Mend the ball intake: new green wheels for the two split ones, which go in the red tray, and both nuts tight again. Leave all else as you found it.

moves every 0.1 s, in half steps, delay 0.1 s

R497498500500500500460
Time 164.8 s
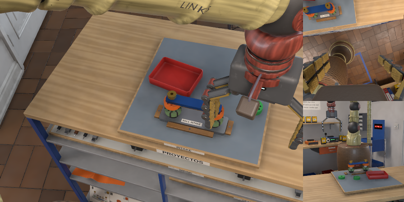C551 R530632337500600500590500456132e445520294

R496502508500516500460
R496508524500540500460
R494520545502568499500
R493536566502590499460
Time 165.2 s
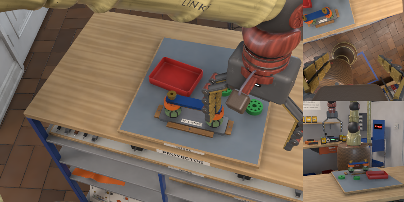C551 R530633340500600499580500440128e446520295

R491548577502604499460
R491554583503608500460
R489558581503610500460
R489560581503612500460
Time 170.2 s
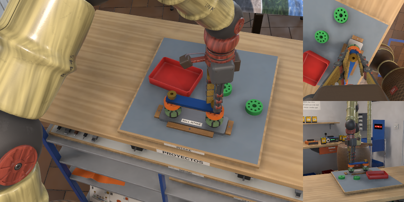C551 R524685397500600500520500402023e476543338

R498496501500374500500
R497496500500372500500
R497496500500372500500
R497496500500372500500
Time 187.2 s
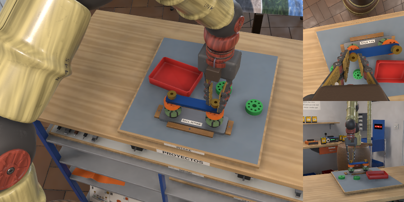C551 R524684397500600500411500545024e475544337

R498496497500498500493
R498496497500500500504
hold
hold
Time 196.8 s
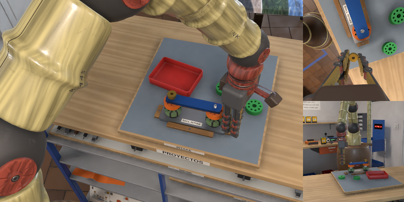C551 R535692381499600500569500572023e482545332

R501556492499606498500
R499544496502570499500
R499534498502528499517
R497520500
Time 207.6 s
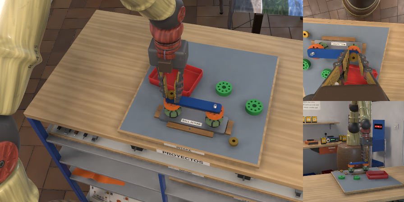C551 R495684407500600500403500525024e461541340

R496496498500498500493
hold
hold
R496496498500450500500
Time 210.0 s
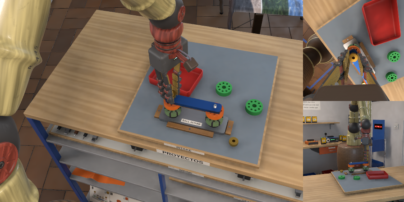C551 R495684407500600500566500575023e461541341

R496496498500368500500
R496496498500368500500
R496496498500370500510
R496496498500370500500
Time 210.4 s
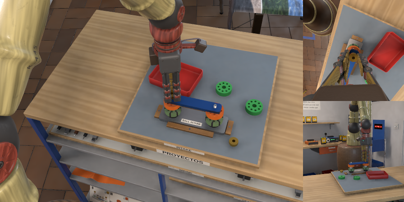C551 R495684407500600500482500598023e461541340

R496496498500378500500
R497496500500420500500
R499496498500476500500
R500496497500544500500
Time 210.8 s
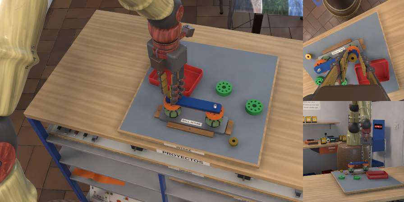C551 R494684408500600500424500565033e461541340

R502496496501596502500
R502498496501622502500
R500498497500626500500
R500498497500626500500
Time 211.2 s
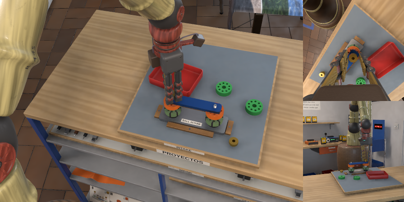C551 R494684407500600500479500598033e461541340

R500496500500628500500
R500496497501628502500
R500496497500628500500
R502498496500628500500
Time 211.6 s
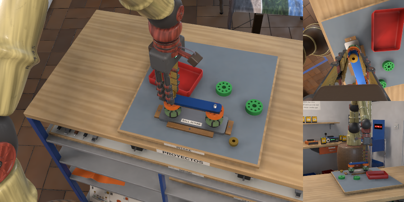C551 R494684407500600500563500577033e461541340

R500498497500628500500
R500498497501626502500
R500496497501626502500
R500496497500628500500
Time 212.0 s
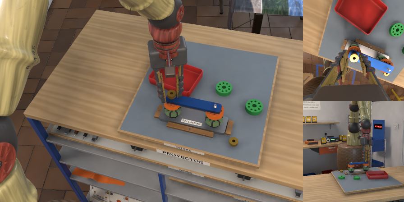C551 R494684407500600500600500499033e461541340

R500496497500628500500
R500498497500628500500
R500498497501628502500
R500496497501628502500
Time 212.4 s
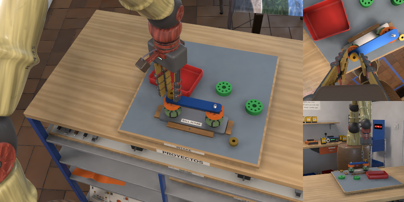C551 R494684407500600500561500421033e461541340

R500496497500626500500
R500496497500626500500
R500498497500628500500
R500498497500628500500
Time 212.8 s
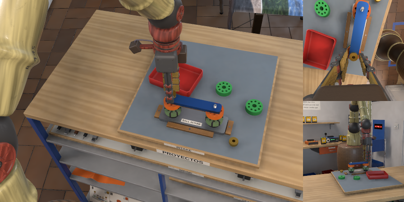C551 R494684407500600500477500403033e461541340

R500498497500628500500
R500496497503626500500
R500496497503626500485
R500496497500628500500
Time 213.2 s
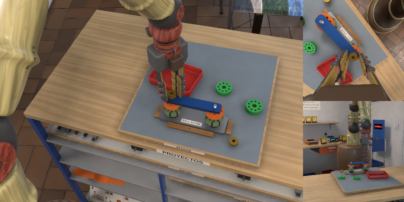C551 R494684407500600500410500457033e461541340

R500496497500620500500
R502498499500578500500
R500498497
R500496497500506500500
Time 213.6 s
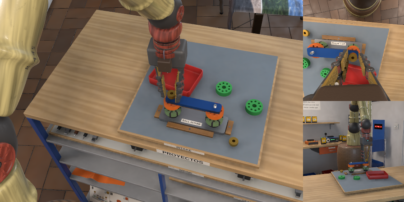C551 R494684407500600500403500524028e461541340

hold
hold
hold
R498496497500448500493
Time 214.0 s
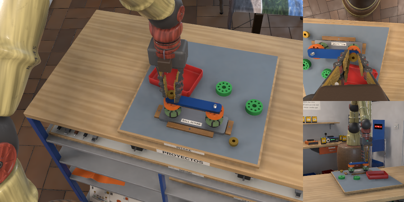C551 R495684407500600500403500525024e461541340

R496496498500400500504
R496496498500374500500
R499496498500372500500
R499496498500370500500
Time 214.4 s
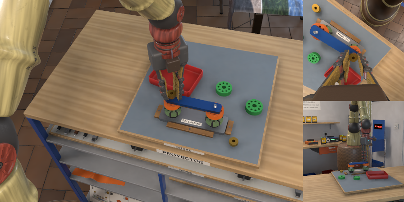C551 R494684407500600500408500461023e461541340

R497496500500370500500
R497496500500370500500
R497496500500370500500
R497496500500372500500
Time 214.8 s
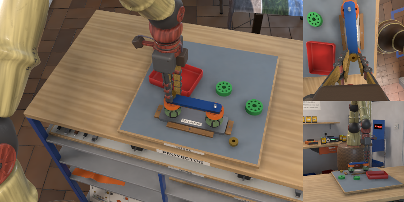C551 R494684407500600500474500403023e461541340

R497496500500372500500
R497496500500372500500
R497496500500372500500
R497496500500372500500
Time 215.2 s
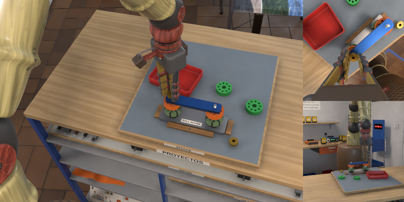C551 R495684407500600500559500419023e461541340

R496496501500370500500
R496496501499370498500
R496496501502370499500
R496496501500372500500
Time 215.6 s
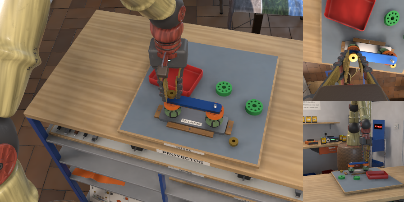C551 R495684407500600500600500496023e461541340

R496496501500372500500
R496496501500372500500
R494496499502370499500
R494496499500370500500
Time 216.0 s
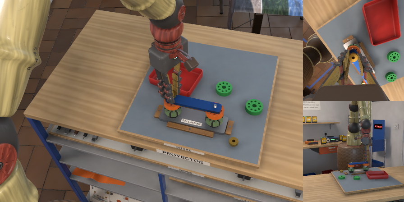C551 R495684407500600500566500575023e461541340

R494496499500372500500
R494496499500372500500
R496496498500372500510
R496496498500372500500
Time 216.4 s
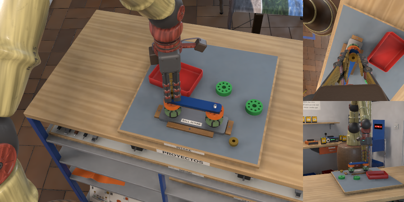C551 R495684407500600500482500598023e461541340

R496496498500380500500
R496496498500420500500
R496496498500474500500
R499496498501542502500
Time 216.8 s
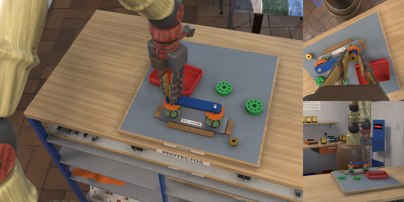C551 R494684407500600500424500565030e460541340

R500496497501596502500
R503496498501622502500
R500496497500626500500
R500496497500628500500
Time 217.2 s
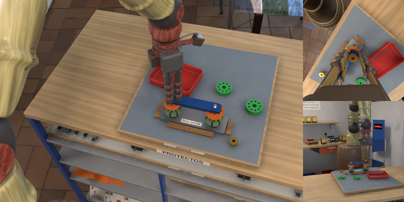C551 R494684407500600500479500598034e461541340

R500498497500628500500
R500498497500628500500
R500498497501628502500
R500496497501628502500
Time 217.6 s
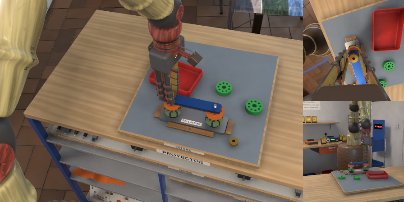C551 R494684407500600500564500577034e460541340

R500496497500626500500
R500496497500626500500
R500498497500628500500
R500498497501628502500
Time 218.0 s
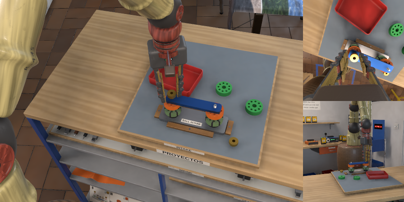C551 R494684407500600500600500499034e460541340

R502496499501628502500
R502496499500628500500
R500496497500628500500
R500498497500626500500
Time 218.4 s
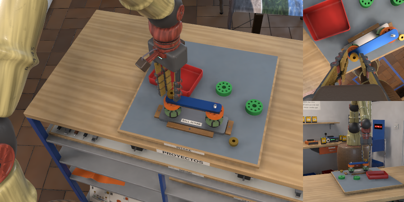C551 R494684408500600500561500421034e461541340

R500496497501626502500
R500496497501628502500
R500496497500628500500
R500498497500628500500
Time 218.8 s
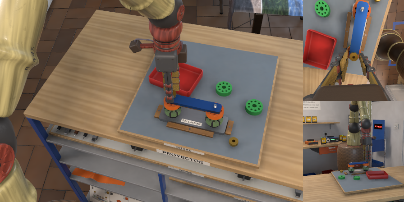C551 R494684407500600500476500403034e461541340

R500498497502626499500
R500498497502626499500
R500496497500628500485
R500496497501628502500
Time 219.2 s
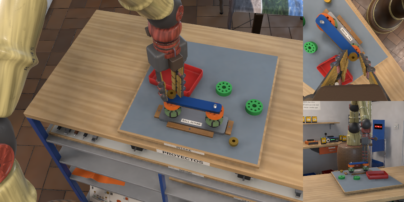C551 R494684407501600500410500457034e460541340

R500496497501620502500
R500496497500578500500
R500496497500532500500
hold
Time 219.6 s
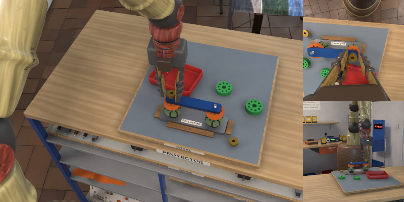C551 R494684407500600500403500524028e461541340

hold
hold
hold
R497498500500448500493
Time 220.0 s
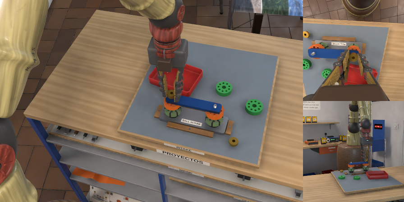C551 R495684407500600500403500525024e461541340

R497498500500398500504
R497498500500374500500
R497498500500372500500
R497498500500370500500
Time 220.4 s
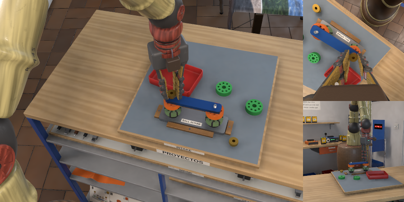C551 R494684407500600500408500461024e461541340

R497498500500370500500
R497498500500370500500
R497498500500370500500
R497498500500370500500
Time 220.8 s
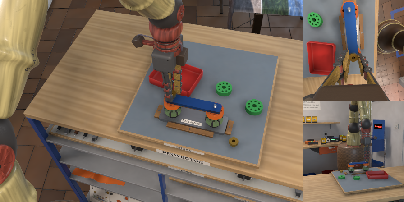C551 R495684407500600500474500404023e461541340

R497498500500370500500
R497498500500370500500
R496498501500370500500
R496498501500370500500
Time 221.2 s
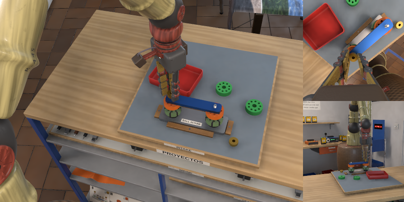C551 R495684407500600500559500419023e461541340

R496498501500370500500
R496498501500370500500
R496498501500370500500
R496498501500370500500
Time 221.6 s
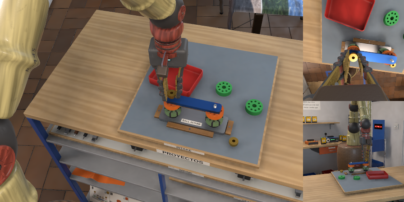C551 R495683407500600500600500496023e461541340

R496498501500370500500
R496498501502370499500
R494498499502370499500
R494496499500370500500
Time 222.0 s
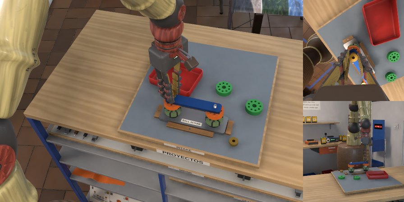C551 R495683407500600500566500575023e461541340

R494496499500370500500
R494496499500370500500
R496496498500370500510
R496496498500370500500
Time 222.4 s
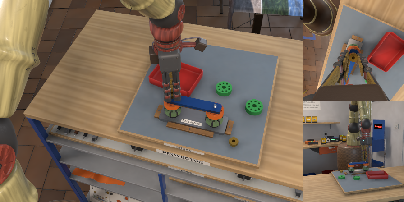C551 R495683407500600500482500598023e461541340

R496496498500378500500
R496496498500420500500
R497496500500474500500
R502498499501542502500
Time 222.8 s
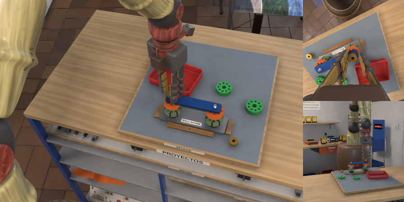C551 R494683407500600500424500565034e460541340

R502498499501594502500
R502498496500620500500
R500496497500624500500
R500496497500624500500
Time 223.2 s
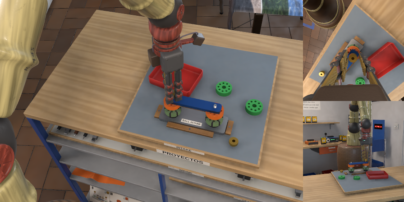C551 R494683407500600500478500598034e460541340

R500496497502624499500
R500498497500624500500
R500498497501624502500
R500498497501626502500
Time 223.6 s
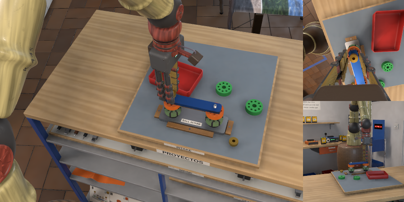C551 R494683407500600500560500580034e460541340

R500496497500626500500
R500496497500624500500
R502496499500624500500
R500498497500624500500
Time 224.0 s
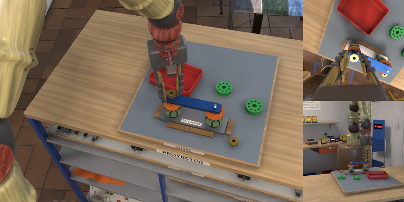C551 R494683407500600500600500504034e460541340

R500496497501624502500
R500496497501624502500
R500496497500624500485
R500498497500624500500
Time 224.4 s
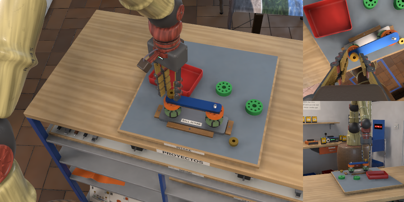C551 R494683407500600500567500426034e460541340

R500498497500616500500
R500496497501576502500
R500496497500532500500
hold
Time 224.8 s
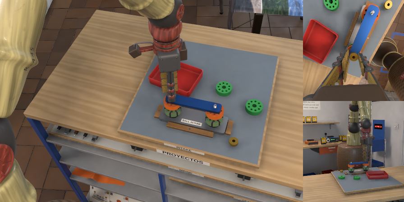C551 R494684407500600500508500400025e460541340

hold
hold
R500496500503500500493
R500496500503500500504
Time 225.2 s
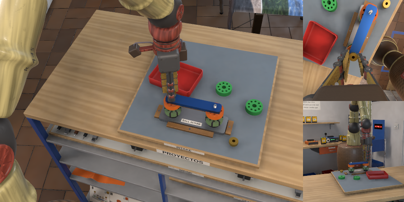C551 R494684407500600499507499400024e460541340

hold
hold
R500496500500450500500
R500496500500402500500
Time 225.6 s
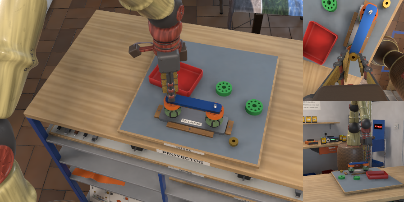C551 R494684407500600500508500400024e460541340

R500496500502376499500
R498496501502374499500
R500496503500372500500
R500496503500372500500
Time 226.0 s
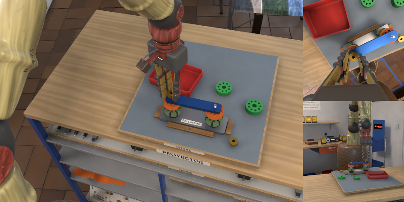C551 R494684407500600500580499440024e460541340

R497496502500374500500
R497496502503374500500
R497496502501372502500
R494494502500372500500
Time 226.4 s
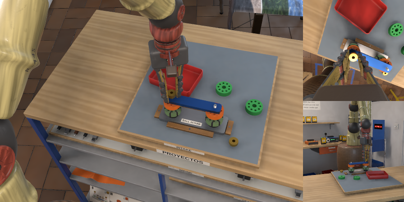C551 R495684407500600500597500523024e461541340

R494494502500374500500
R494494502501374502500
R493494500501372502500
R493494500503372500500
